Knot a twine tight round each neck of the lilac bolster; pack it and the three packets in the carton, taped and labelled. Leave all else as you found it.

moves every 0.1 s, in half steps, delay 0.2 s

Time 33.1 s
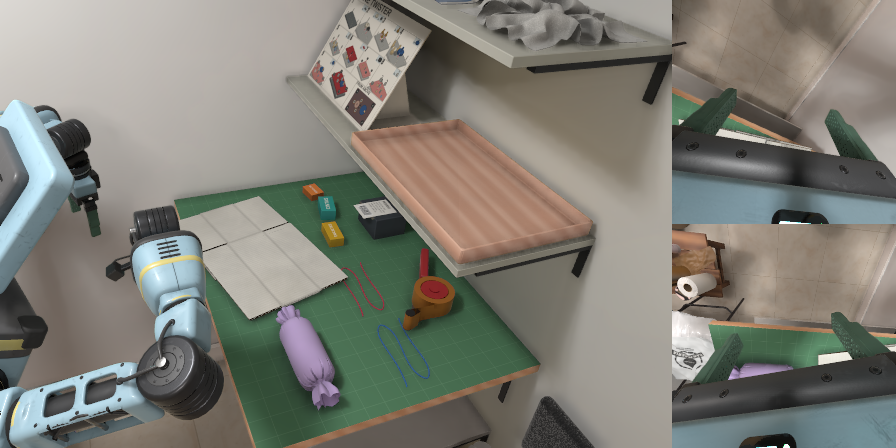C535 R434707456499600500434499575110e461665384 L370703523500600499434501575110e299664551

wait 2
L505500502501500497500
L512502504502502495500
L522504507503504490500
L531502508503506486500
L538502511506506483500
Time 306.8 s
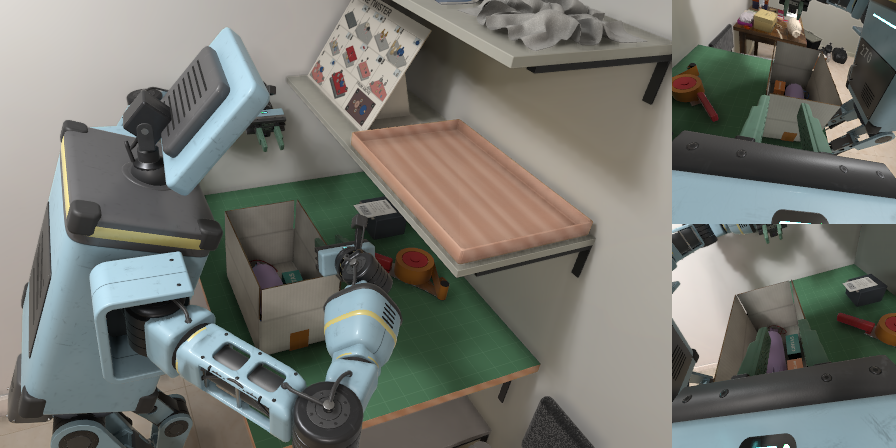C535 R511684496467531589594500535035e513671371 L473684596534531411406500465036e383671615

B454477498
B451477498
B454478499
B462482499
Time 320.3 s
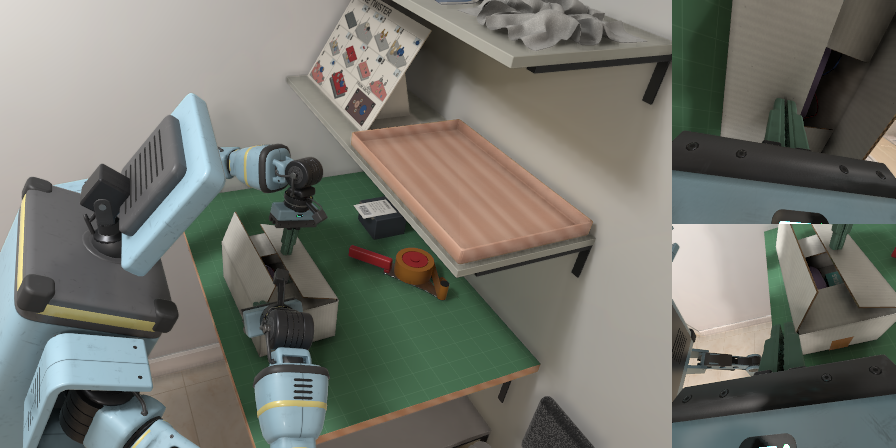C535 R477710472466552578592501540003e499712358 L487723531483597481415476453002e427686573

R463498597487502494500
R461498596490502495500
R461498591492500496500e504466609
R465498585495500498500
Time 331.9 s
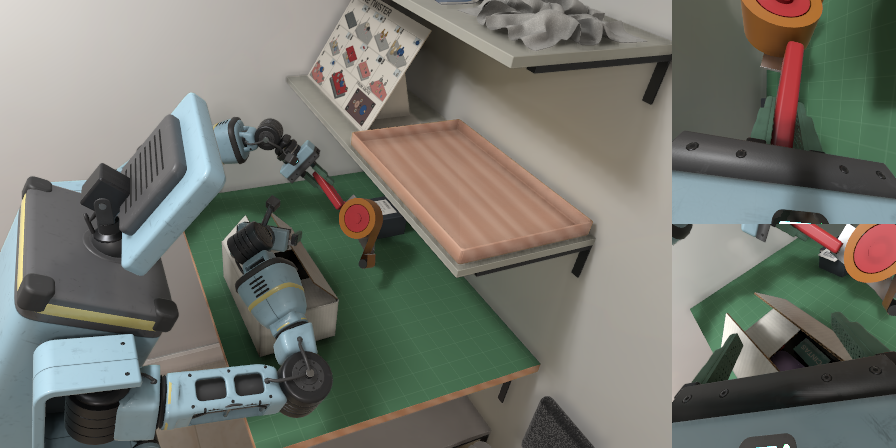C535 R480704530515546587599500483110e503707418 L512706587578562489437578497022e396694589

L477462496536528489500
L478462493536530493500
L478462491535532496500
L477464489533534498500
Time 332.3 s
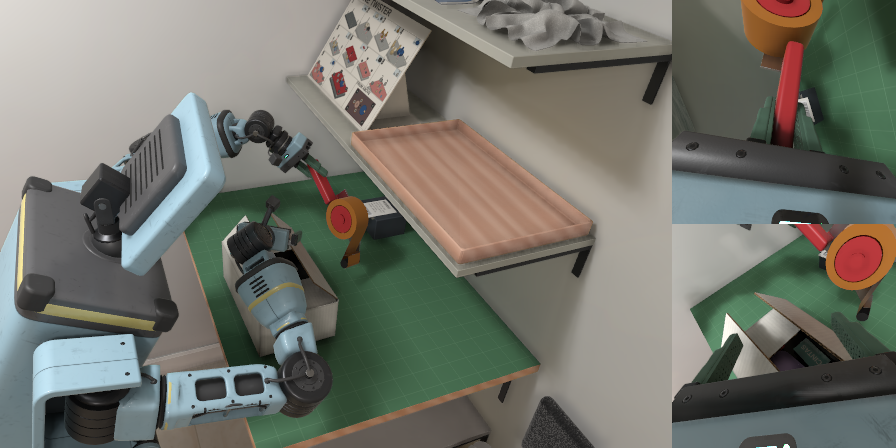C535 R479704530515546587599500483110e503707418 L507698587579560491446577535022e391692590

L477464489532532501500e494482500
L479468491530530502500e496482500
L485476493522522501500e502488499
L492484495510514498500e500494500
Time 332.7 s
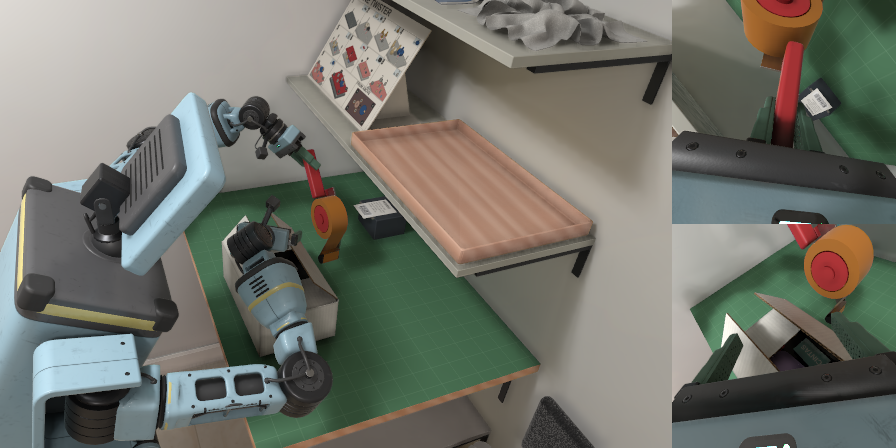C535 R480704530515546587599500483110e503707418 L502691585576564488458562567022e390688590

L497490497504506499500
L497496499
L499498498497500499500
hold
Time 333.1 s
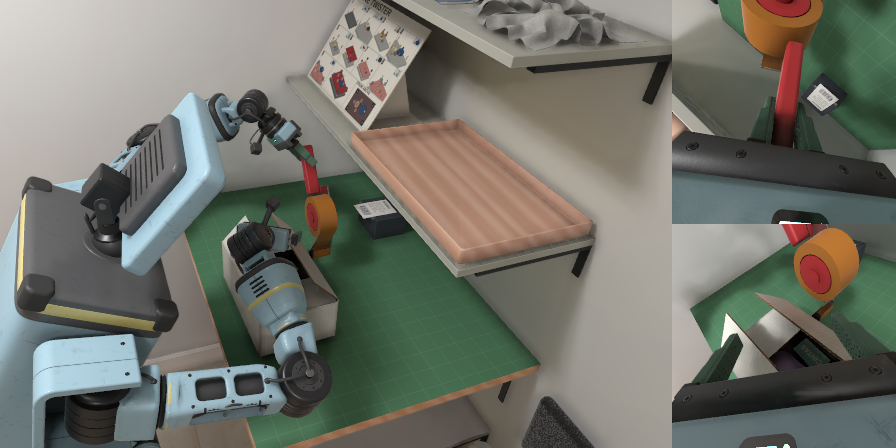C535 R480705530515546587599500483110e503707418 L501688584574566487464554576022e391686590

L500496500
R500502500e501492497 L499490498e504508499
Re498488494 L497478499e508508499
Re495488493 L499470498499500496500e509500497
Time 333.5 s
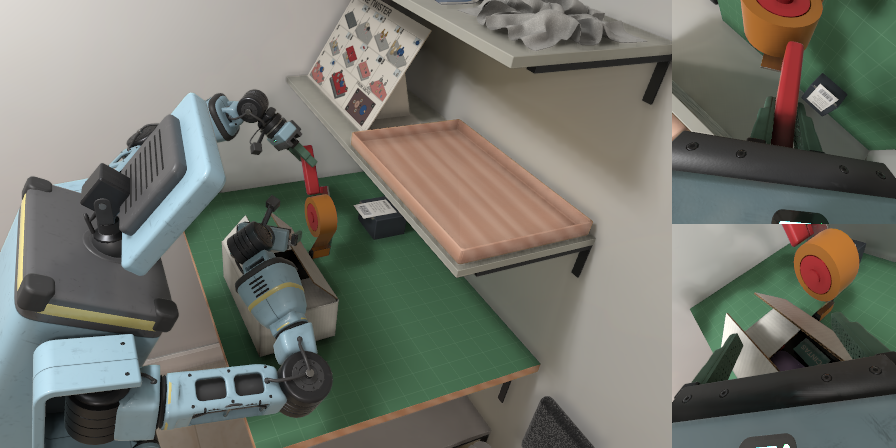C535 R479705531515546587599500483110e503707418 L501688584574566487464554576022e391686590

Re495486491 L500464500e509492495
Re492486490 L500466500e509488495
Re492484490 L500464500e508482493
Re492484490 L499470498495500498500e506484493
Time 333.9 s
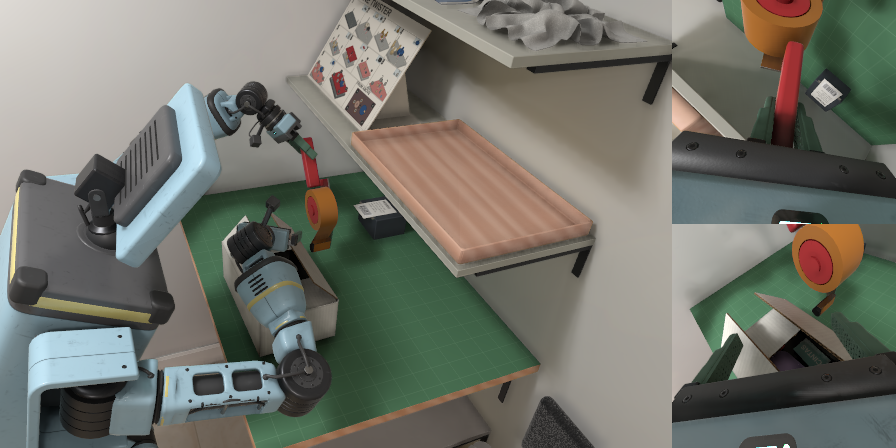C535 R480705530515546587599500483110e502704417 L500681584574566487465554576022e393686589

R499500498e493486492 L499478498e506490493
Re496490495 L500488500e507496495
Le508504497
L500500500
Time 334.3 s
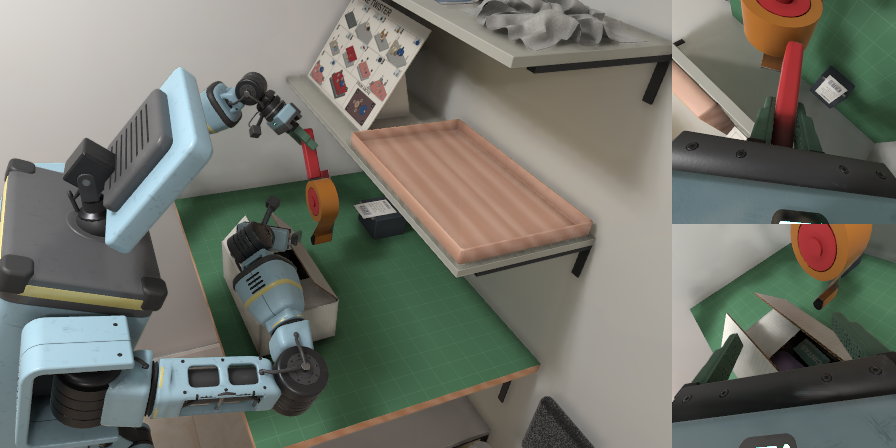C535 R479704530515546587599500483110e500701415 L500676584575565486465556575022e395683588

L500496500497500499500
hold
hold
R500512500 L505494483
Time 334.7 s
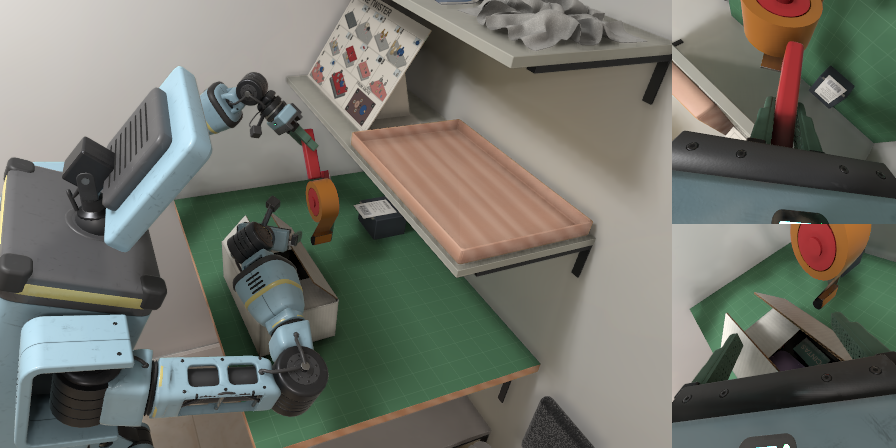C535 R480705530515546587599500483110e500701414 L501676584574566486465555575022e395683587

R500528500 L511492466
R501554497497500499500 L520490439
R501572497 L527488417
R501574497 L530488403
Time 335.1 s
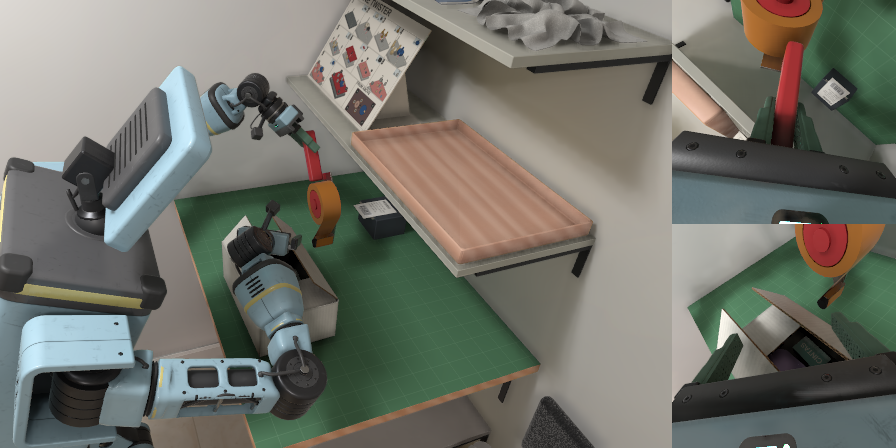C535 R480709530515547587599500483110e500702414 L502676579574566487465555575022e397683587

R499568498 L532488401498500501500
R502556499e490526491 L533486398
R504548499 L535488399
R504540500 L535488399497502499500
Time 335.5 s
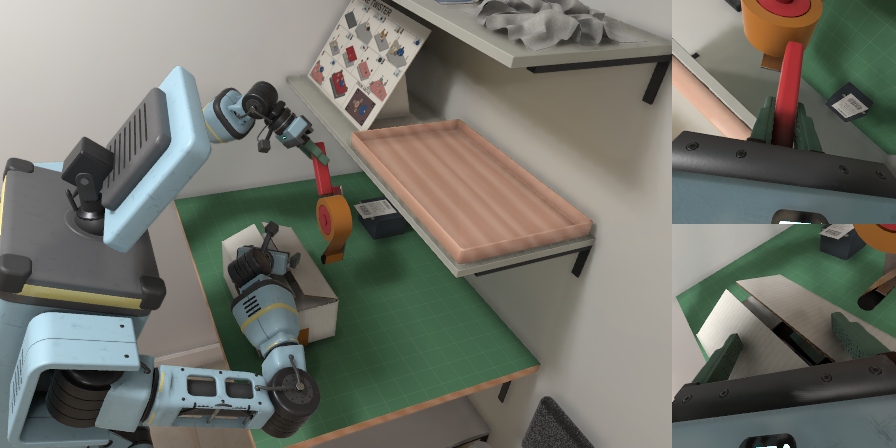C535 R479722530515546587599499483110e497712411 L509673558574566487464555576022e406681584

R500530500 L533490400500502500500
R500522500 L529486400
L526488399503500501500
L518490399508500504500
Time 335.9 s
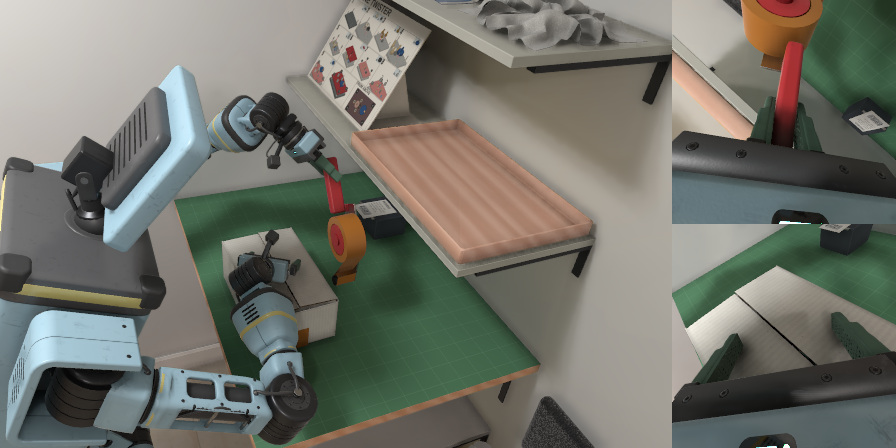C535 R479727530515545588599499483110e496715410 L517671536574567488464553576022e419678576

L507494399513500506500
L499496398515502507500
L494498398518502508500
L494498398519500510500
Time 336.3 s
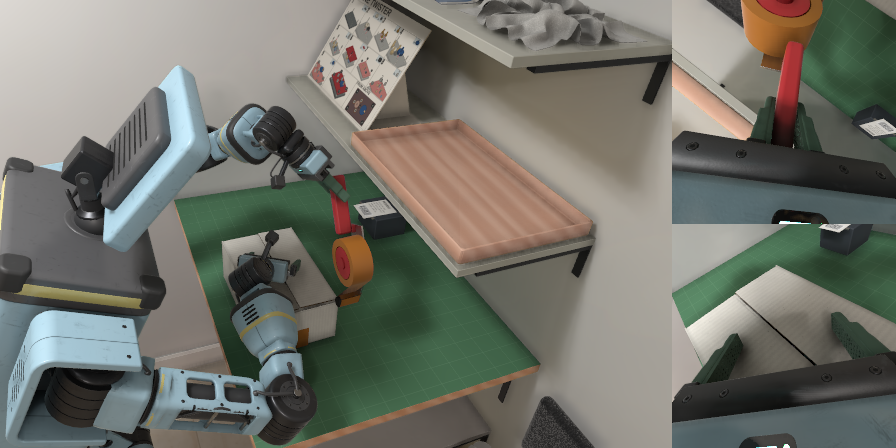C535 R480727530515545588599499483110e496715410 L520670514571570495462545581022e432671565

L492500398521500509500e552462410
L485510403522500509500
L477526410523500511500
L466540425524500513500e519460431
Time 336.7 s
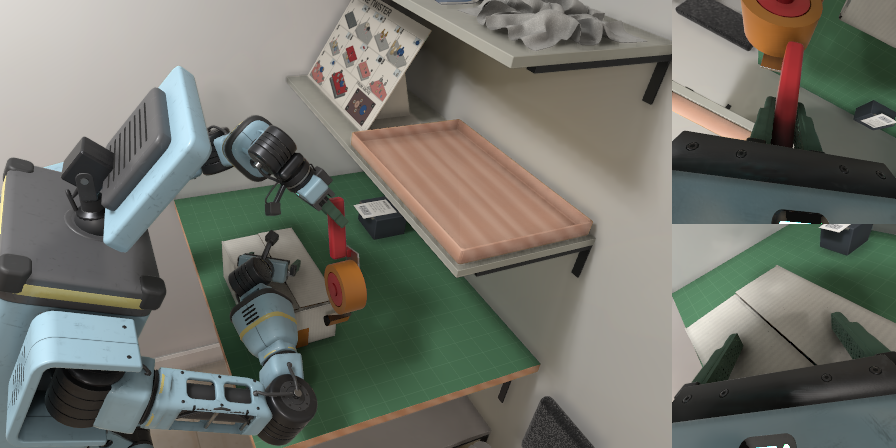C535 R479727530515545588599500483110e496715410 L518671491565576507459527587022e443662548

L460552442524502513500e508460448
L467544463518502508500e501462463
L480532480511500507500e498470473
L491510493505500502500
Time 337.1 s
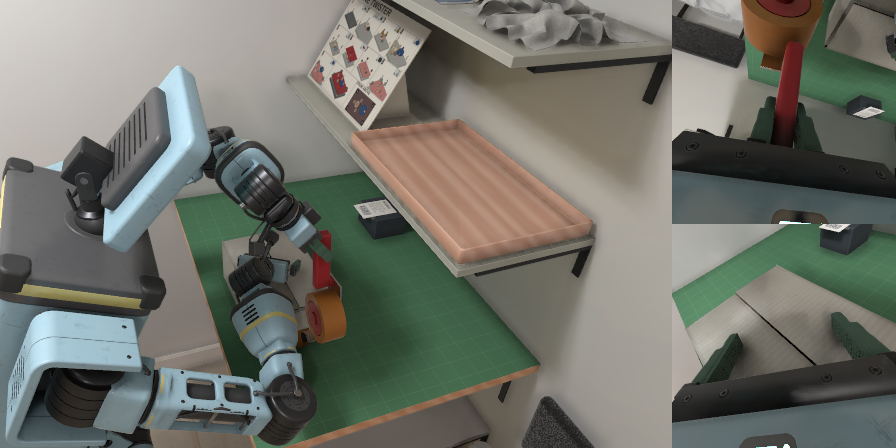C535 R479727530515545588599500483110e496715410 L511680476557579522458505590022e448655533

hold
R502516499
hold
L500498500
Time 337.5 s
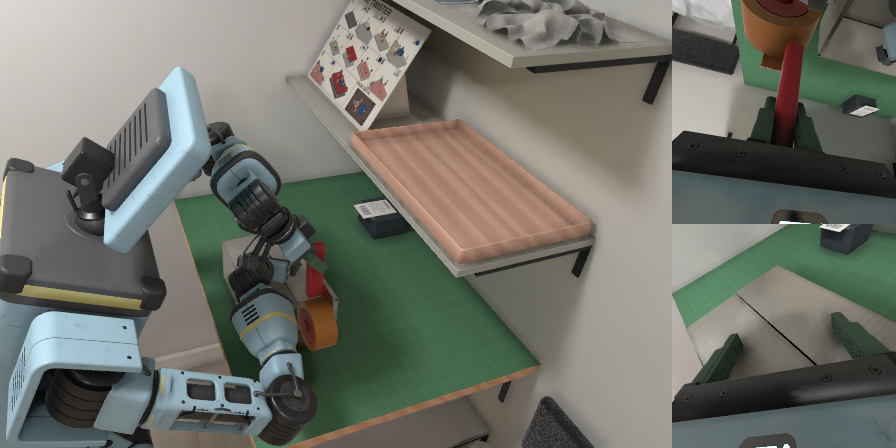C535 R479727530515545588599500483110e496715410 L509683474556579525458501591022e448651530

hold
L502498499500500500500
L502498499
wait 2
L496498512500498500500
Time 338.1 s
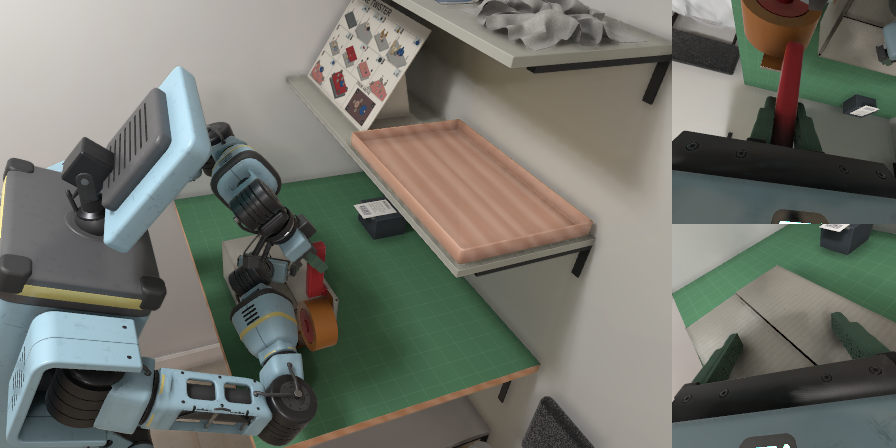C535 R479727530515545588599500483110e496715410 L509683474556579525458501591022e448651530

L491500522
L489500528500498500500
L489500528
L488498526
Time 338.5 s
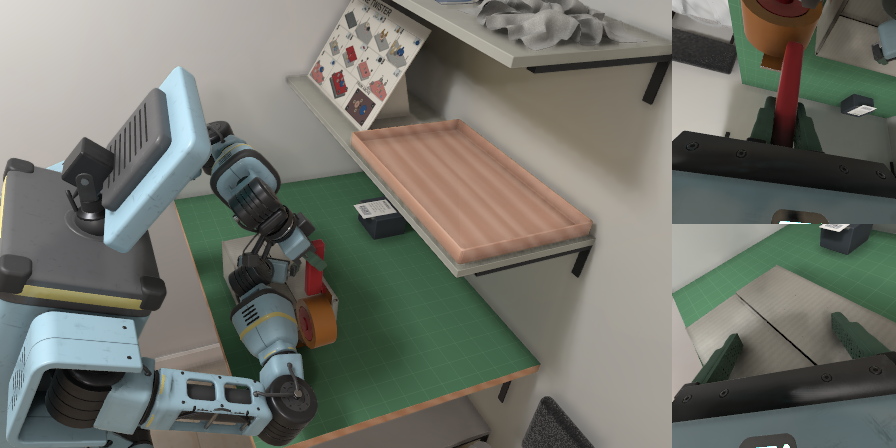C535 R479727530515545588599500483110e496715410 L508683476556579526457500590022e447651532

L489498523
L492498518501500502500
L495500515
hold
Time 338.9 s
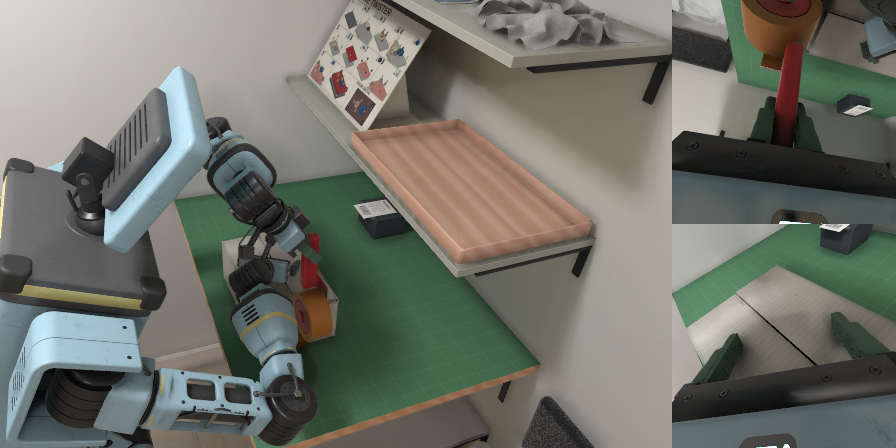C535 R479727530515545588599500483110e496715410 L506683481556579525457502590022e445652538

hold
hold
L496492508
L496482508e492470490
L497474510508498504500e487456488
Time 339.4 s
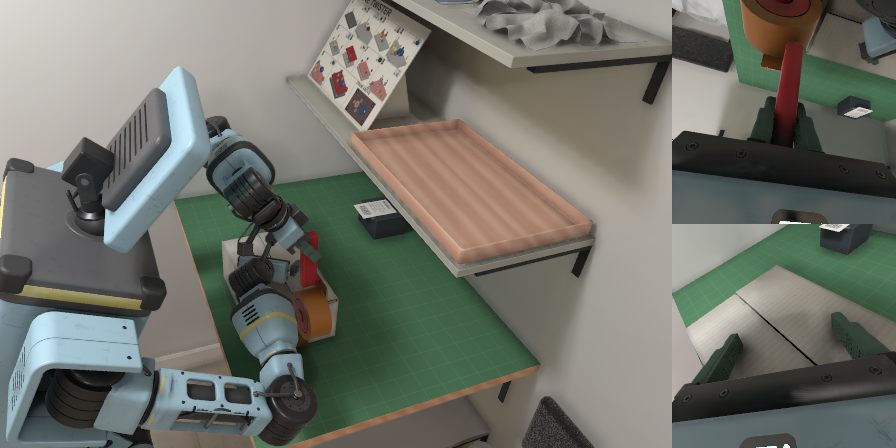C535 R480727530515545588599500483110e496715410 L505683482556579524457504590022e444652540

L499470509e489462487
L498468507
L498464507
L498464507
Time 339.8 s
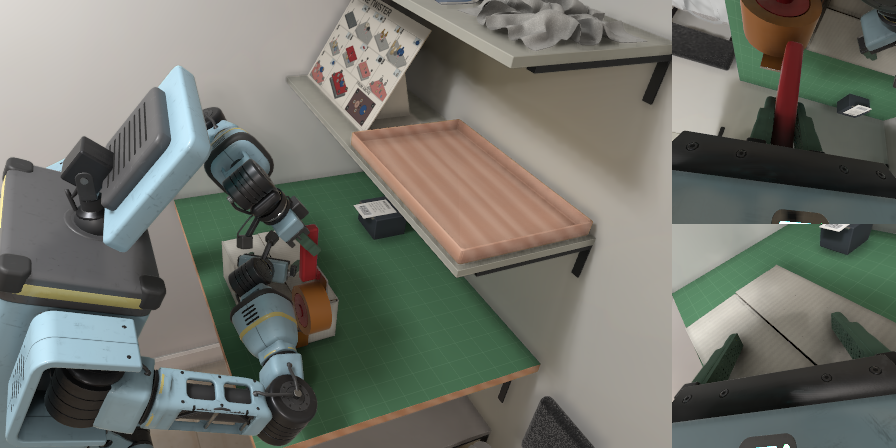C535 R479727530515545588599500483110e496715410 L505678482556579523456504590022e442647539

L498464507
L498464507
L496466512
L492472520503500501500
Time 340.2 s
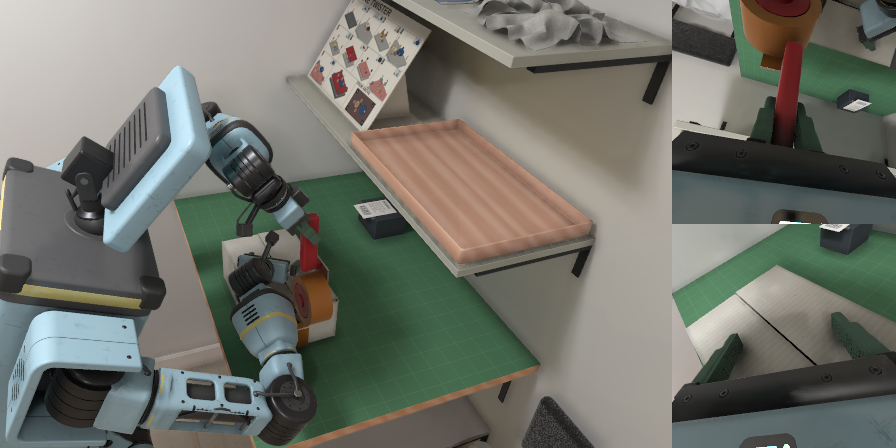C535 R479727530515545588599500483110e496715410 L505671482556579523457504590022e441643538

L487480528497500499500
L487490533492500496500
L486500531492500495500
L489512523492500495500
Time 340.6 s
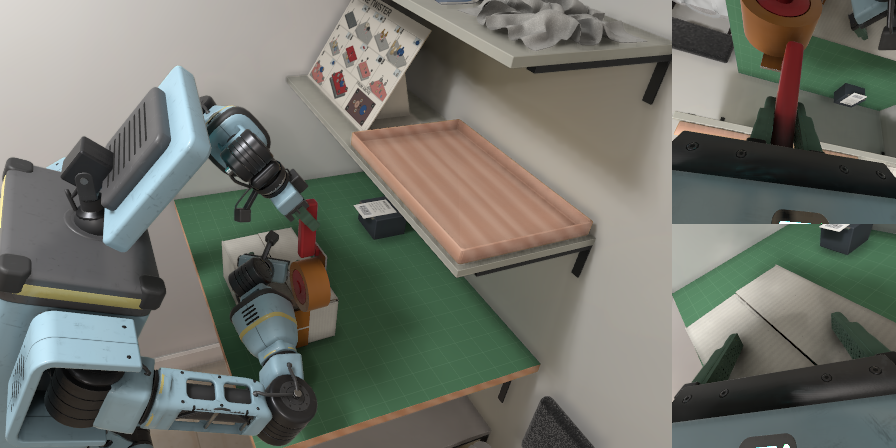C535 R479727530515545588599500483110e496715410 L503665486556579525456503590022e439641540

L493518515492500496500
L496516508
L500516504496498501500
hold
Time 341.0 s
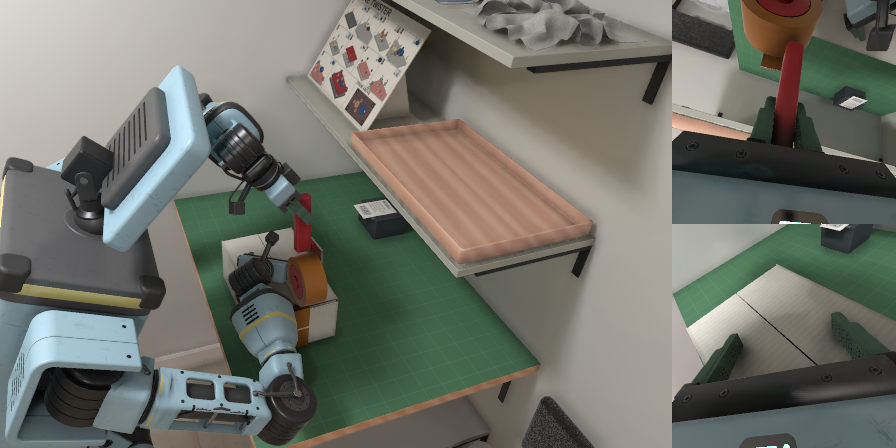C535 R479727530515545588599501483110e496715410 L501666491559578520457510590022e436643548

hold
hold
L501516504
L499516509496502501500
L495514517
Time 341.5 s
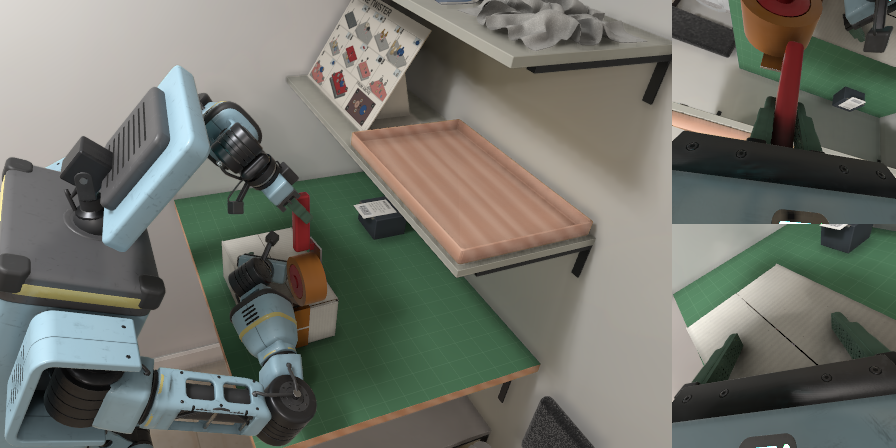C535 R479727530515545588599501483110e496715410 L500666492559578520456511589022e435643548

R500510500 L494512524496500501500
R488496490495498498500 L492512524
R473482478 L493510522499500503500
R452478458e505496485
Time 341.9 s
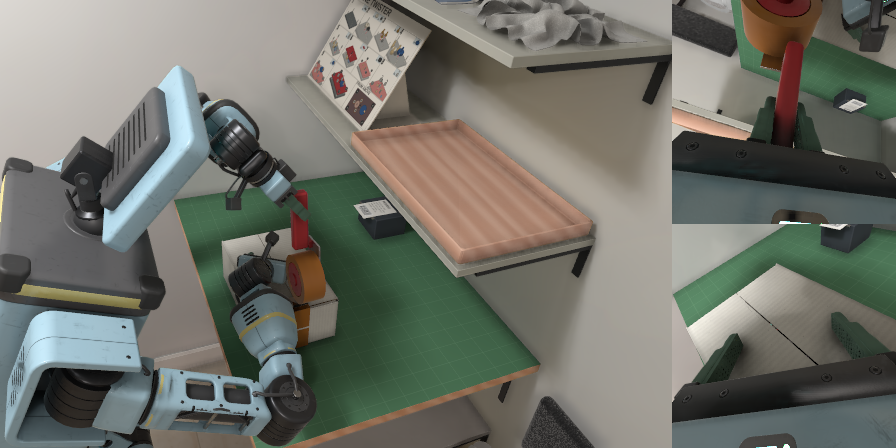C535 R479727530515546588599501483110e496715410 L499666494560578517457514589022e433645552

R438488442e502508476
R433498435e497518475
R438502442
R456512461 L501510502
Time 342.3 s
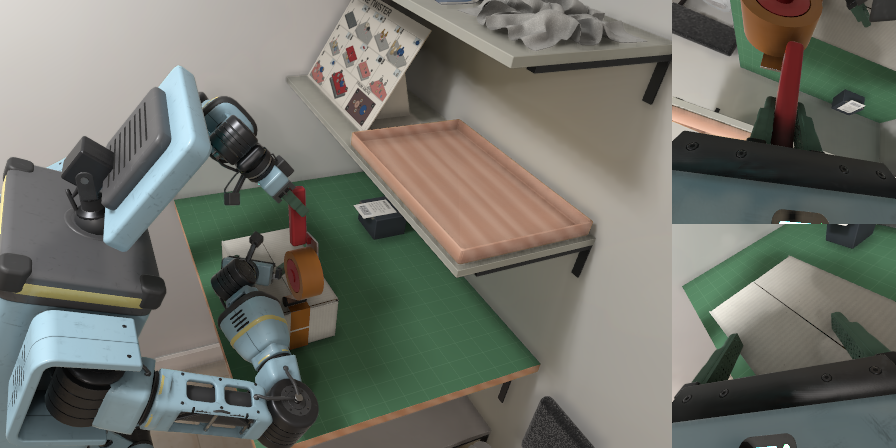C535 R469724521514547587599499484110e496716407 L498666497561578516457516589022e432646555

R478522480
R492524495
R496516500
hold
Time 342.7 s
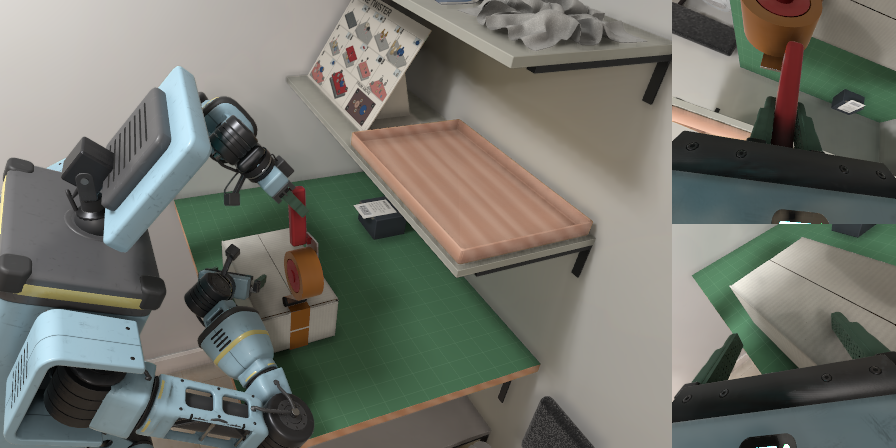C535 R460726512515547587599499484110e495721403 L498666497561578516457516589022e432646555

R500508500
hold
hold
L498510507501500502500
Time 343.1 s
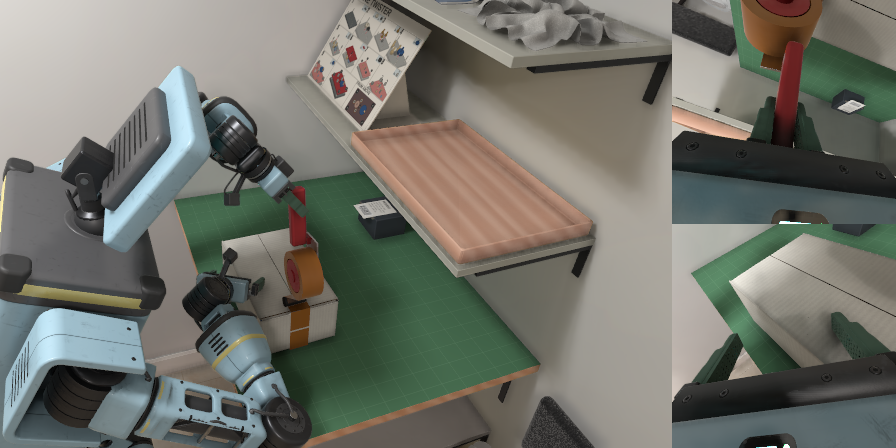C535 R459727512515546587599498484110e494722403 L498666497561578516457516589022e432646555

L493510511
L488510519498500501500
L483512528496500500500
L478512534496500500500
L477512536496500500500
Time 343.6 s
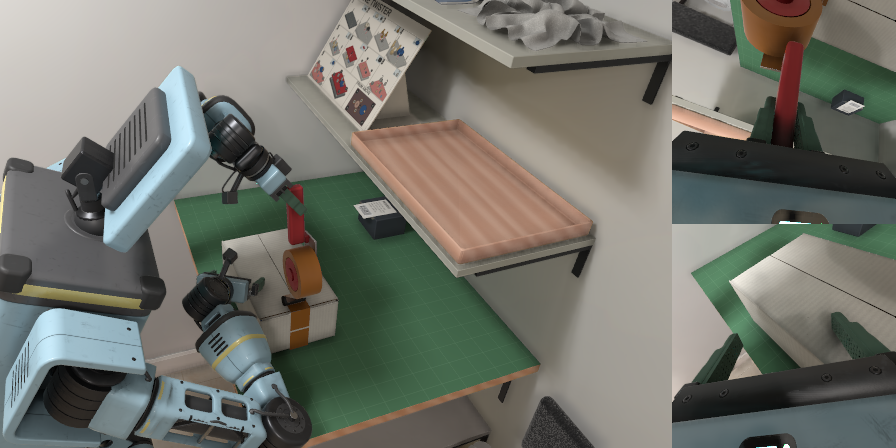C535 R459727511515546587599498484110e494722403 L496666499562577514457518588022e430647558

L479514540494500500500
L479514546491500499500
L478516551491500499500
L478516551492500496500
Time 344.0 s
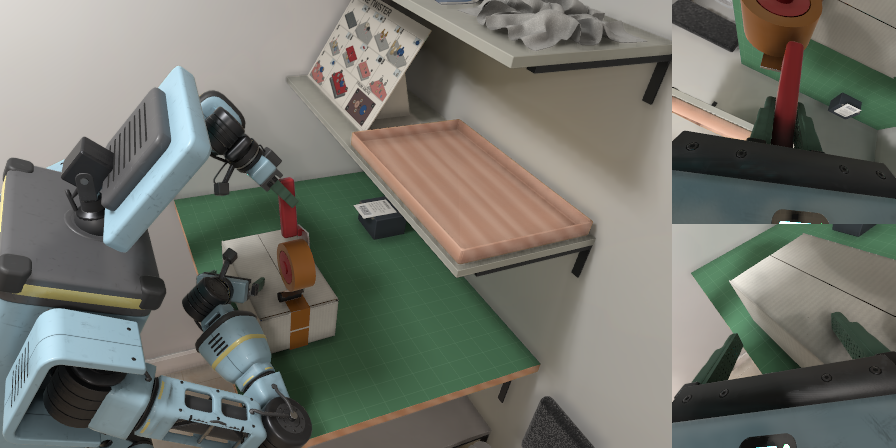C535 R459727511515546587599498484110e494722403 L491667506564576509457525587022e423650567

L478516551492500496500
L478516551493500498500
L477518553493500498500e438528540
L474520557490500497500e431532538
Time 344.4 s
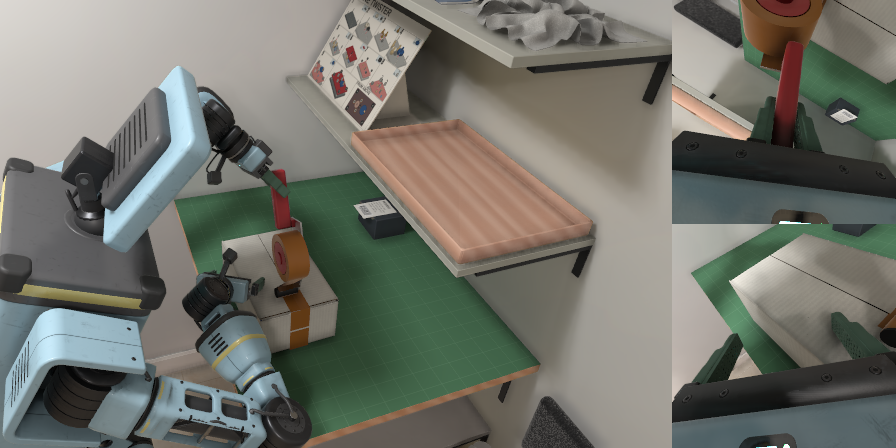C535 R459727512515546587599498484110e494722403 L486668516568573501459536584022e412658577

L473522559490500497500e428536535
L474524561490500497500e424536530
L474524561492500496500e422532525
R500508500 L474524561492500496500e419532517
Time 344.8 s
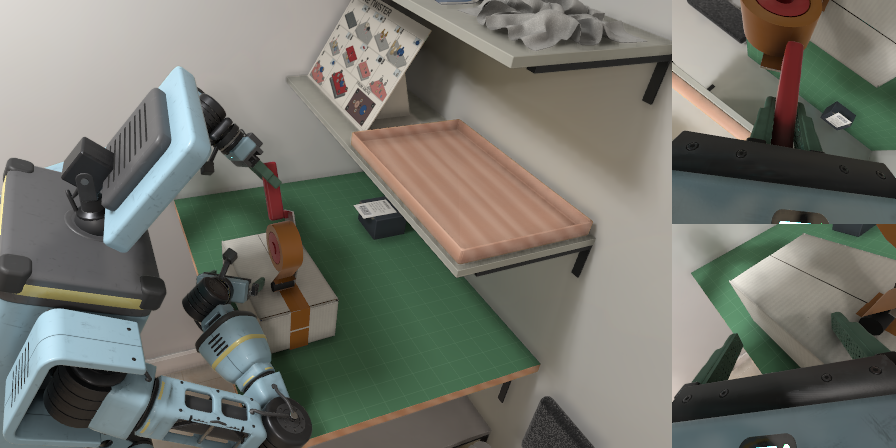C535 R459727512515546587599498484110e494722403 L481670528572569493461547579022e397665586

L474524561493500498500
L474524561493500498500
L474524561493500498500
L472524562492500496500
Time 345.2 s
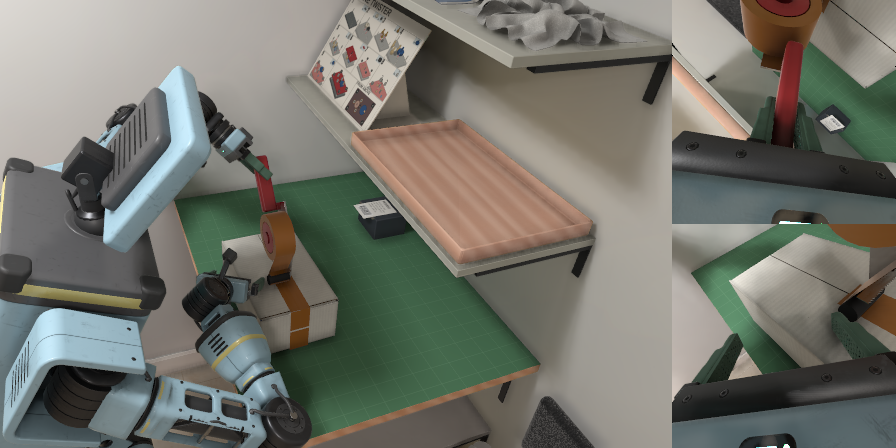C535 R459727511515546587599498484110e494722403 L475673541575564485465558573022e378673590

L472522564492500496500
L474520563492500496500
L474518561493498498500
L474516561495498498500
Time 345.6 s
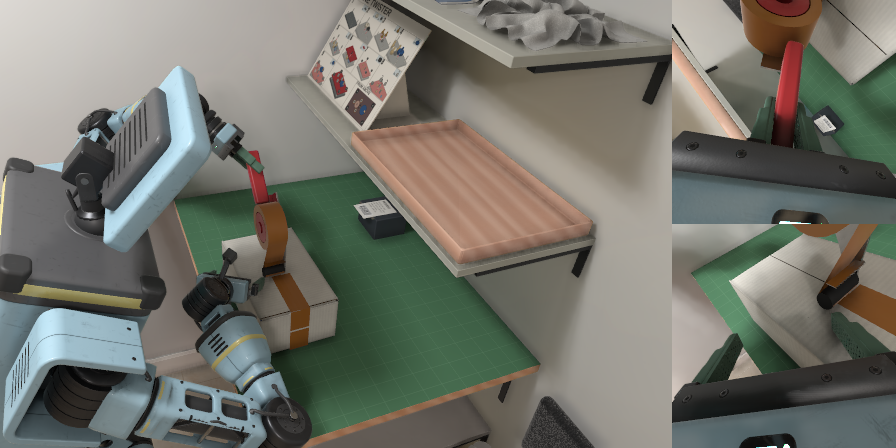C535 R459728511515546587599498484110e494722403 L469677553578558478468568566022e359677589

L473514559497500497500
L474514561497500499500
L474514561497498499500
L474514561497498499500
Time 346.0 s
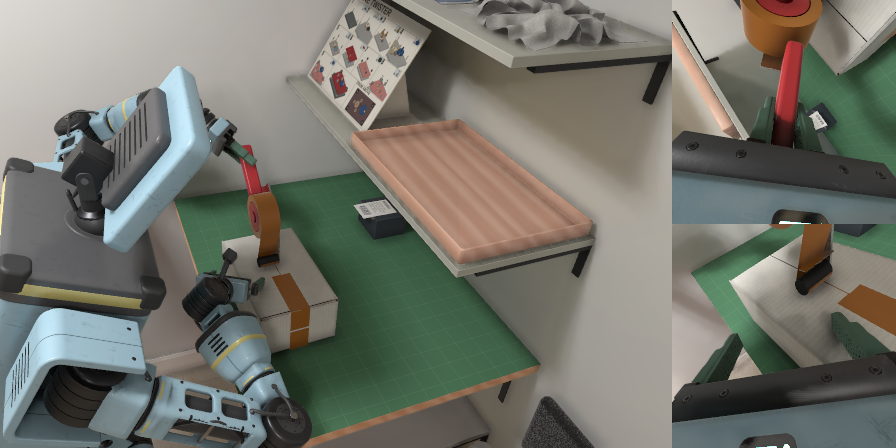C535 R459728511515546587599498484110e494722403 L463680566580554474471573561022e346677586

L473514559497498499500
L473514559497500499500
L474514561497500499500
L474514561497498499500
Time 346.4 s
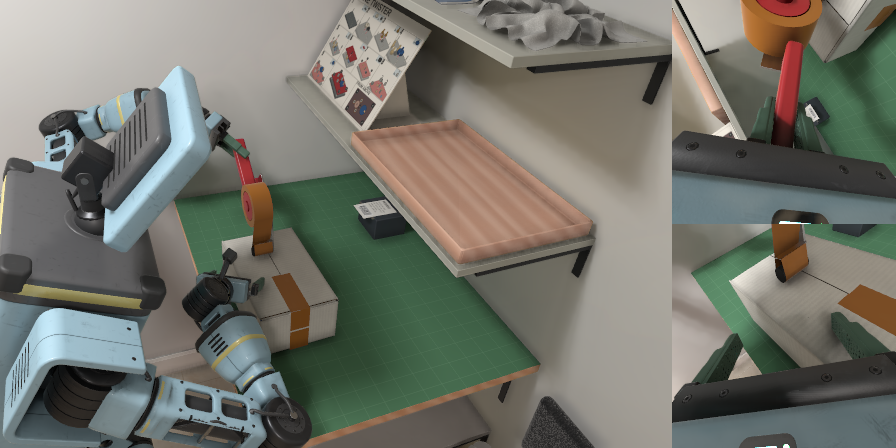C535 R459728512515546587599498484110e494722403 L456683579582550472472577557022e338676583

L475512558497498499500
L477512553e496508500
L484508538500498500500
L490508525
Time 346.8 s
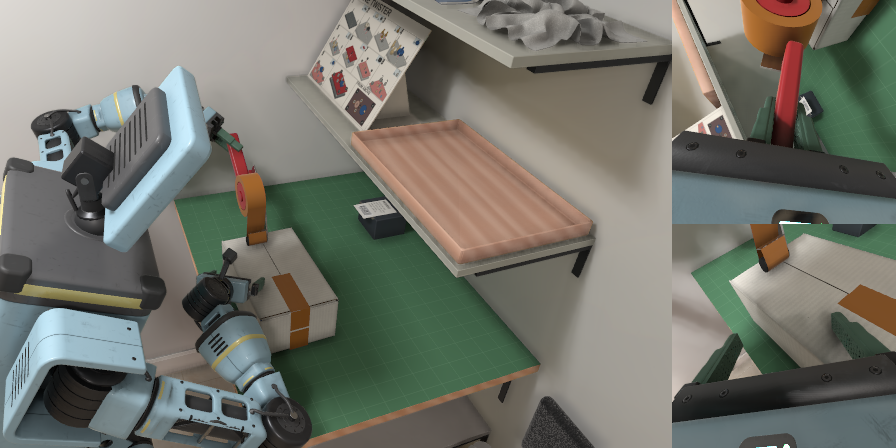C535 R459728512515546587599498484110e494722403 L450685592583547469474581553022e334676581

L496506512503500501500
hold
hold
L508490499
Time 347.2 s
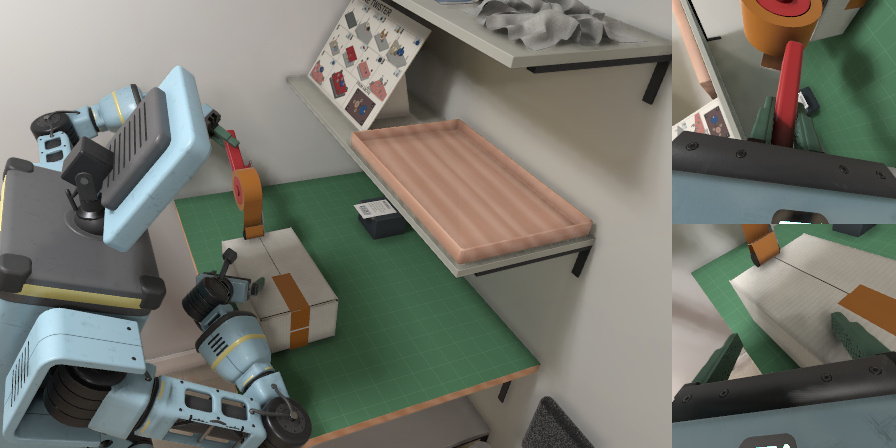C535 R459728511515546587599498484110e494722403 L447686598583545468475582551022e334677581

L517476494506500504500
L531462474508498504500
L540454447504500500500
L542460425504500500500
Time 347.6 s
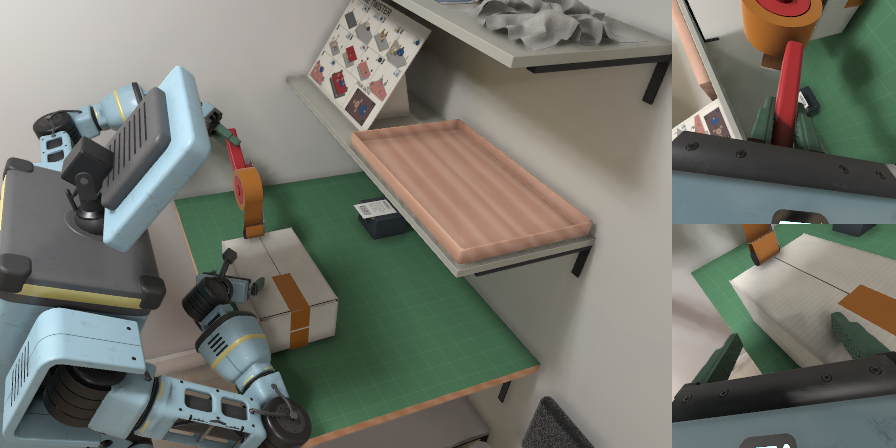C535 R459728512515546587599498484110e494722403 L449684597582548469473580554022e336677582

L542470412505500502500
L543474407505502502500
L544476405505502502500
L544478407508502504500
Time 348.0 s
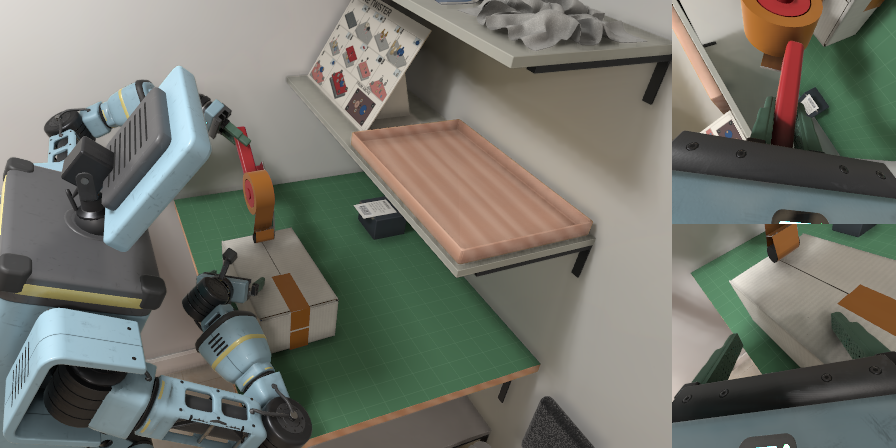C535 R459728512515546587599498484110e494722403 L458677583581553474470575559022e343677585

L543478407508502505500
L543474407511502507500e593484515
L543476409514502508500e603472509
L543476409515502507500e613464501
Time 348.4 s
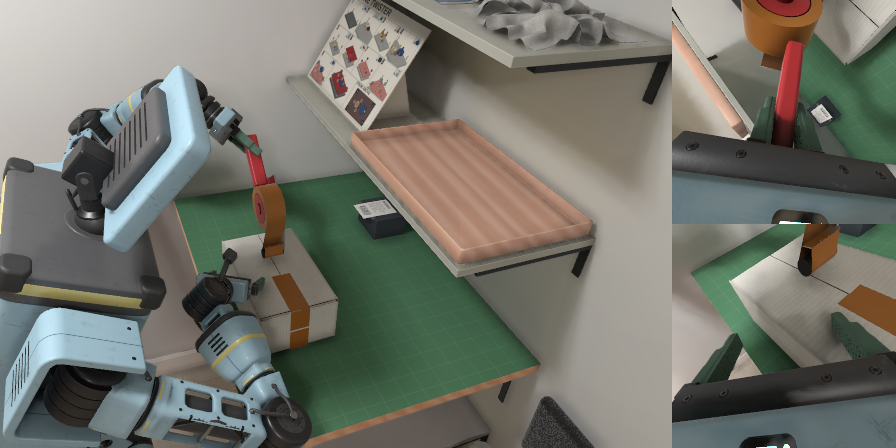C535 R459728512515546587599498484110e494722403 L468672562579558479468568566022e358677589

L543478409516500509500e619464488
L541474410518500508500e621450475
L542474412518502508500
L542476412518502508500
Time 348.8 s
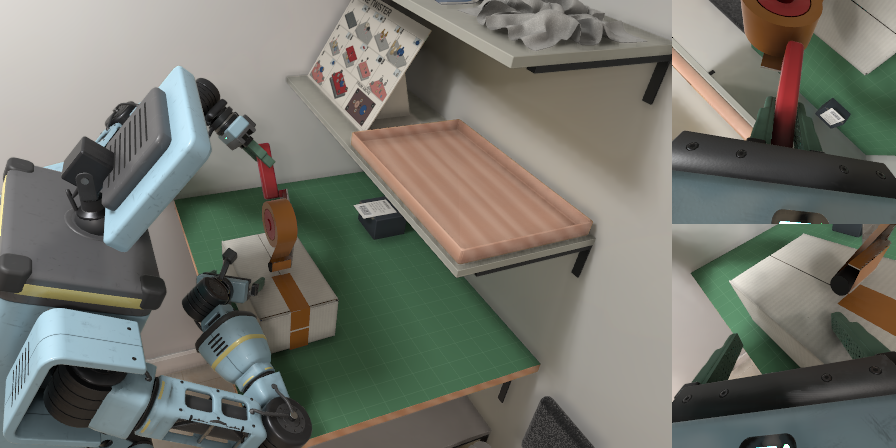C535 R459728512515546587599498484110e494722403 L477667542574567488463555575022e383669589

L543482409518500508500
L544486407518500508500
L544490407516502509500
L543492407515502507500e581446413
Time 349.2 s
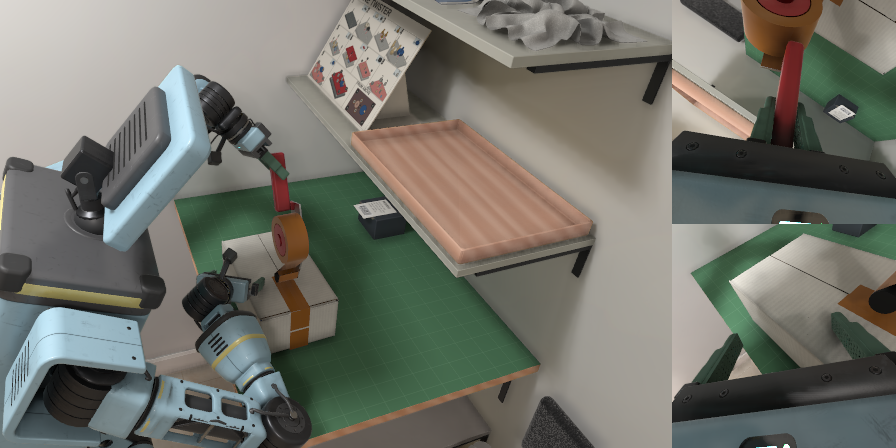C535 R459728512515546587599498484110e494722403 L487663523568573499459538583022e408657579

L543492409517500506500
L543492409517500506500
L544494407515502507500
L543504407516502509500
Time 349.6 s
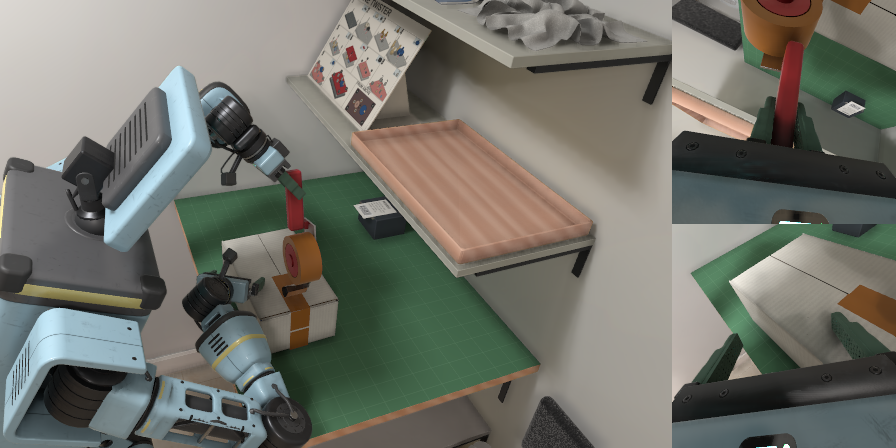C535 R459728512515546587599498484110e494722403 L497661503563577511457523587022e427645560

L542514412518500508500
L536534425515500505500
L528558443510500503500
L515580471505500502500
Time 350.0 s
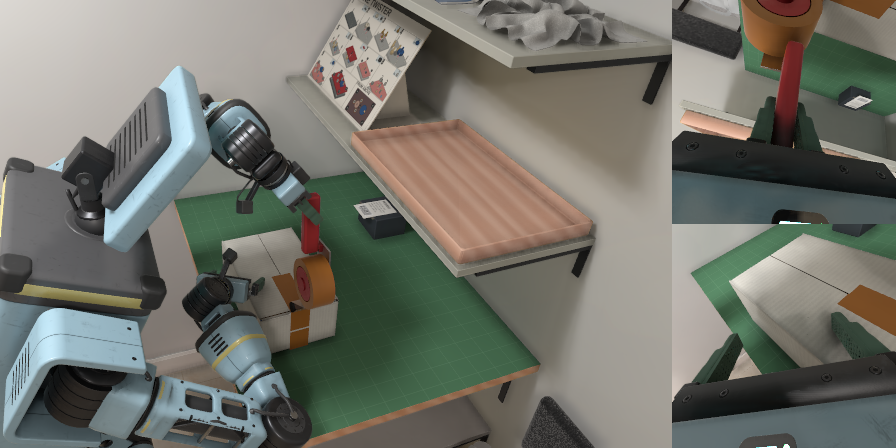C535 R459728512515546587599498484110e494722403 L506662482557579522456507590022e440639536

L504584492
L493564511
L492534518
L493512511
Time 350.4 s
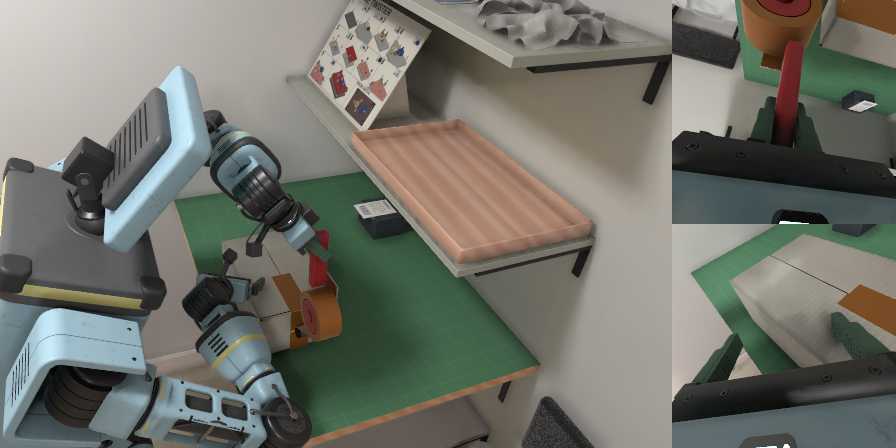C535 R459728511515546587599498484110e494722403 L510678474556579526456501590022e445645529

L497502503
hold
hold
L497498503500500500500
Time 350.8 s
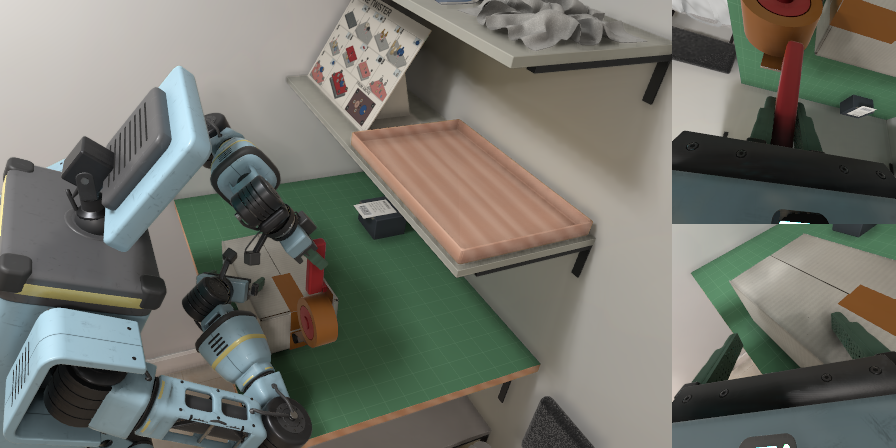C535 R459728512515546587599498484110e494722403 L509683477555579526456501590022e445647532

L496498508
L493496515
L491498521500500500500
L489498523
